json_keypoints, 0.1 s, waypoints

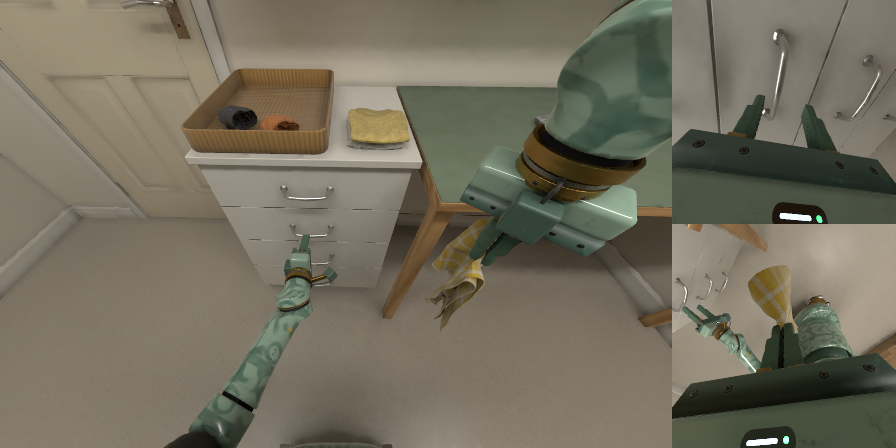R 429 -189 867, 0 0 -100, -64 -77 0, 3. L 665 91 534, 96 -3 -27, -27 2 -96, 50. Base. Head 0 50. Camera 273 0 1109, 64 0 -77, 0 -100 0
{"right": {"points": [428.7, -189.4, 987.4, 436.2, -180.5, 867.4, 421.1, -198.4, 867.4]}, "left": {"points": [549.7, 94.6, 566.3, 655.5, 91.7, 499.9, 674.6, 90.6, 567.3]}, "base": [0.0, 0.0, 0.000], "head": [0.000, 0.874]}

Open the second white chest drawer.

{"right": {"points": [430.1, -189.0, 987.4, 437.6, -179.5, 867.4, 421.5, -198.6, 867.5]}, "left": {"points": [554.9, 93.7, 565.8, 660.1, 90.9, 498.4, 679.8, 89.7, 565.5]}, "head": [0.005, 0.870]}
